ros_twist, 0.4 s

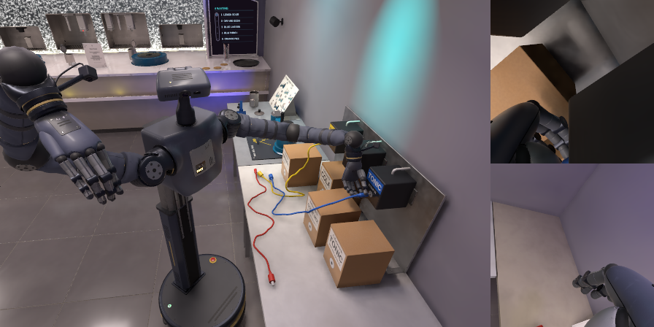R 310 -475 691, 0 0 -100, 100 0 0, 96, tips 15 -12 123, 21 106 124, 4 106 125, -13 107 122, -28 104 102. L 683 318 291, 65 -62 -44, 31 -30 90, 13, tips 15 -33 124, 22 -59 125, 5 -61 125, -12 -58 122, -27 -57 110. Base. Camera 788 -659 1015, -48 68 -56, 82 58 0

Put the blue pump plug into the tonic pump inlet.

right_twist: {linear: {x: 0.000, y: 0.000, z: 0.000}, angular: {x: 0.00, y: 0.00, z: 0.00}}
right_gripper: {position: 0.096}
right_thumb: {thumb_x: 0.000, thumb_y: 0.000, thumb_z: 0.000}
right_index: {index_x: 0.000, index_y: 0.000, index_z: 0.000}
right_middle: {middle_x: 0.000, middle_y: 0.000, middle_z: 0.000}
right_ring: {ring_x: 0.000, ring_y: 0.000, ring_z: 0.000}
right_little: {little_x: 0.000, little_y: 0.000, little_z: 0.000}
left_twist: {linear: {x: 0.005, y: 0.003, z: 0.000}, angular: {x: 0.00, y: 0.00, z: 0.00}}
left_gripper: {position: 0.000}
left_thumb: {thumb_x: 0.000, thumb_y: 0.000, thumb_z: 0.000}
left_index: {index_x: 0.000, index_y: 0.000, index_z: 0.000}
left_middle: {middle_x: 0.000, middle_y: 0.000, middle_z: 0.000}
left_ring: {ring_x: -0.001, ring_y: 0.004, ring_z: -0.001}
left_little: {little_x: 0.000, little_y: 0.000, little_z: 0.000}
cmd_vel: {linear: {x: 0.000, y: 0.000}, angular: {z: 0.000}}
